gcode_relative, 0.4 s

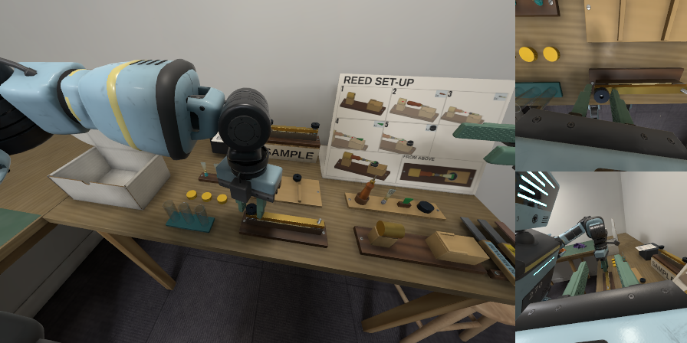R 478 -246 260, 1 100 0, 100 -1 1, 48. L 466 64 65, 0 -1 -100, -24 -97 1, 34. Base. Camera 242 13 380, 74 12 -67, 16 -99 0

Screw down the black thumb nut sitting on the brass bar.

T2 G91 G1 X-0.1 Y0.1 Z0.0 A0.8 B0.5 C48.7 S0.0
